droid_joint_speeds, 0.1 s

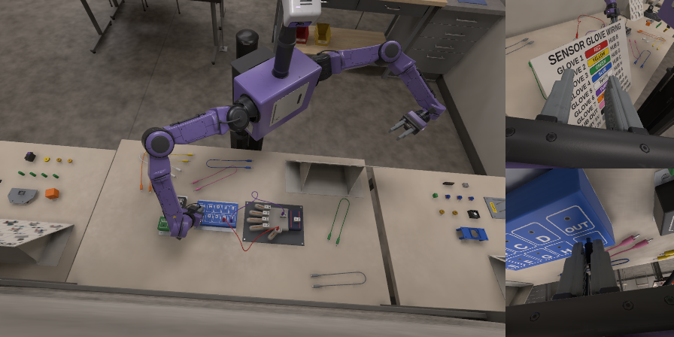R joints 43 107 85 95 102 88 -1, 160 -522 867, -33 53 -78, -85 -53 0, 10. L joints 122 57 25 68 54 -120 102, 498 344 1122, -15 -96 -24, -99 15 0, 38. Torso joints 823. Base. Camera 553 -604 1960, -33 34 -88, 63 77 6

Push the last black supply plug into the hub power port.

[0.01, -0.07, -0.07, -0.05, 0.04, -0.08, 0.01, 1.00, 0.00, 0.00, 0.00, 0.00, 0.00, 0.00, 0.00, 0.60, 0.000, 0.000, 0.000, 0.00]
